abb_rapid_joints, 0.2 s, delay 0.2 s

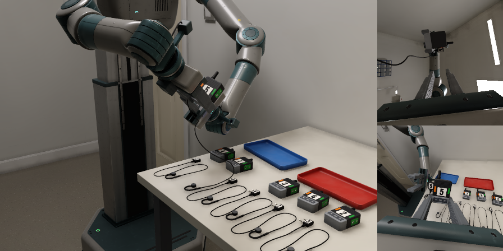R joints 70 29 -57 35 -71 104 -84, 714 -255 261, -27 72 -64, 96 13 -26, 49. L joints 59 0 -120 60 -103 -79 107, 604 -216 282, 27 -72 64, 13 69 71, 38. Torso joints 834. Camera 1460 -879 529, -75 58 -32, 62 78 -2
T_ROB_R: MoveAbsJ [70.2,28.7,-56.6,35.4,-70.8,103.5,-83.5], vmax, fine, tool0;
T_ROB_R: g_MoveTo 49.2;
T_ROB_L: MoveAbsJ [59.3,-0.3,-119.8,59.7,-103.1,-79.0,107.0], vmax, fine, tool0;
T_ROB_L: g_MoveTo 38.0;
Set_torso [834.0];

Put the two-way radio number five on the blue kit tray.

T_ROB_R: MoveAbsJ [68.5,27.2,-59.4,45.6,-75.1,98.9,-84.7], vmax, fine, tool0;
T_ROB_R: g_MoveTo 39.3;
T_ROB_L: MoveAbsJ [55.1,2.5,-121.0,73.9,-105.1,-78.6,92.4], vmax, fine, tool0;
T_ROB_L: g_MoveTo 45.0;
